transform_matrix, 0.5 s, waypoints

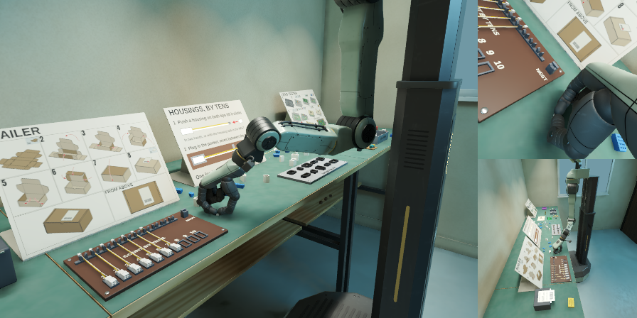R 316 340 780, 0 0 -100, 95 32 0, 0, tips 22 46 129, 25 65 131, 8 54 76, -14 52 68. Base. Camera -208 944 1157, 57 -78 -26, -81 -59 -2
matrix: -0.321 0.947 -0.001 0.316 0.947 0.321 -0.002 0.340 -0.002 -0.001 -1.000 0.780; gripper: 0.000; thumb: 0.022 0.046 0.129; index: 0.025 0.065 0.131; middle: 0.008 0.054 0.076; ring: -0.014 0.052 0.068
base: 0.000 0.000 0.000

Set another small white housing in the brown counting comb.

matrix: -0.321 0.947 -0.001 0.316 0.947 0.321 -0.001 0.340 -0.001 -0.001 -1.000 0.780; thumb: 0.022 0.045 0.129; index: 0.025 0.066 0.131
base: 0.000 0.000 -0.001
